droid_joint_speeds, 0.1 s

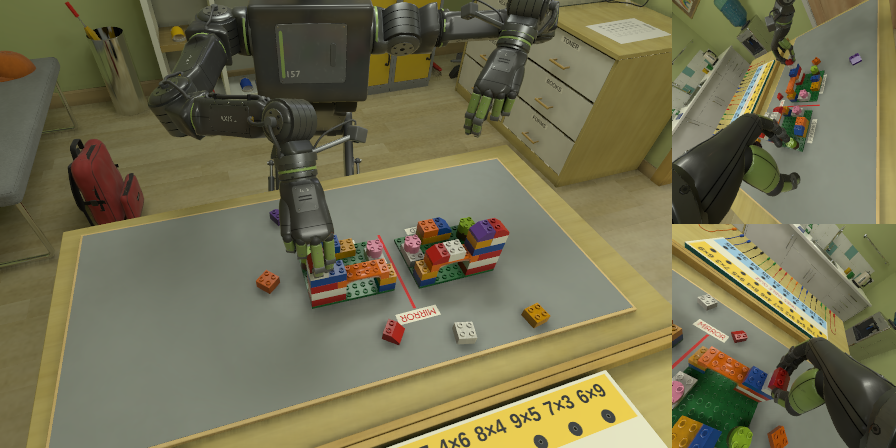R joints 86 10 -69 66 53 -77 42, 642 0 134, 1 1 -100, 98 19 2, 25, tips 15 28 124, 23 68 125, 6 68 125, -10 43 56, -22 42 51. L joints 145 87 -116 120 105 -76 1, 376 328 214, 2 1 -100, -83 56 -1, 48, tips 15 -15 125, 24 -78 126, 7 -78 125, -10 -40 66, -22 -39 59. Torso joints 307. Base. Camera 1094 -3 673, -70 5 -71, 6 100 1

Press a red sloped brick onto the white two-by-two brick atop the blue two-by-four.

[-0.02, 0.04, 0.00, 0.15, -0.03, -0.04, 0.08, 0.89, 0.000, 0.000, 0.000, 0.000, 0.000, 0.000, 0.000, 0.000, 0.000, 0.000, 0.000, 0.000, 0.000, 0.000, 0.000, 0.00, 0.00, 0.00, 0.01, 0.00, 0.00, 0.01, 0.50, 0.000, 0.000, 0.000, 0.000, 0.000, 0.000, 0.000, 0.000, 0.000, 0.000, 0.000, 0.000, 0.000, 0.000, 0.000, 0.000, 0.000, 0.000, 0.00]
